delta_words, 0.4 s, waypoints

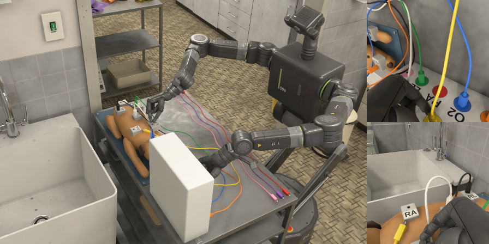R -95 1014 1356, -13 80 -58, -99 -4 17, 0, tips 14 41 123, 18 52 126, 7 44 68, -10 41 61, -22 40 55. L 95 1023 974, -56 46 -69, 40 -58 -71, 1, tips 13 -34 124, 16 -56 125, 7 -45 62, -10 -43 56, -22 -42 51. Base. Camera 1141, 2 60 80, 100 -4 0

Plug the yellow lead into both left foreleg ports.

R right 2 up 9 away 4 tipaway 4 ccw 3 tipleft 3 open 1t501501499i500500499m500500500r500500500l500500501 L left 1 up 1 away 2 tipaway 0 open 2t500502500i500499500m500500500r500500500l501501501 B500500500
